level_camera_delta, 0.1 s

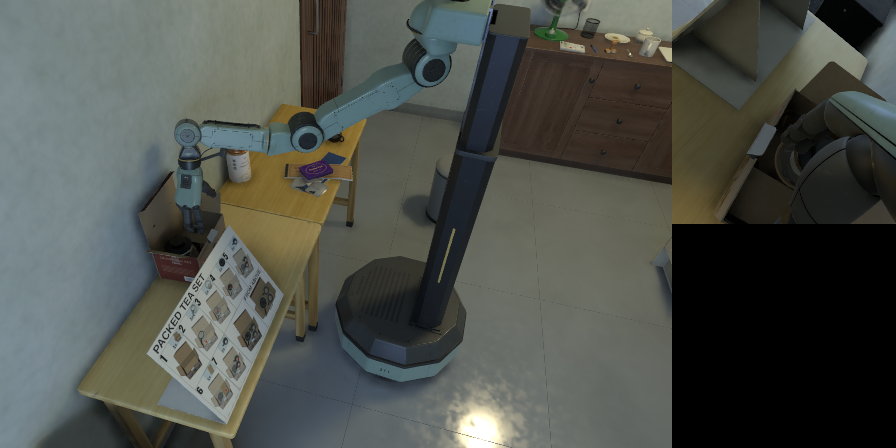R -377 983 1086, 12 95 29, -19 31 -93, 115, tips 19 -12 148, 30 122 150, 8 123 150, -13 48 80. Base. Camera 1881, 3 68 73, 100 -4 0

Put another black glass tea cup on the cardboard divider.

R518493509499502501483t500509501i500491500m500488500r500499500 B500500500
